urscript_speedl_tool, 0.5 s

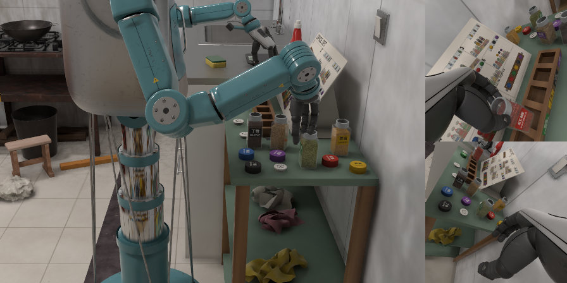R 215 467 1081, 0 100 0, 48 0 88, 54, tips 15 12 124, 21 81 126, 4 81 125. L 192 510 1784, 0 100 0, -83 0 55, 30, tips 15 -24 124, 21 -69 125, 4 -69 125. Base. Camera 680, 1 41 91, 100 -1 0

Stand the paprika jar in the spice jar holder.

speedl(in_tool([0.000, 0.000, 0.000, 0.00, 0.00, 0.00]), a=5) # right
rq_move(112) # right
set_thumb([0.000, 0.000, 0.000]) # right
set_index([0.000, 0.000, 0.000]) # right
set_middle([0.000, 0.000, 0.000]) # right
speedl(in_tool([-0.074, 0.066, 0.016, 0.00, -0.01, -0.11]), a=5) # left
rq_move(213) # left
set_thumb([0.000, 0.000, 0.000]) # left
set_index([0.000, 0.000, 0.000]) # left
set_middle([0.000, 0.000, 0.000]) # left
set_base([0.000, 0.000, 0.000])
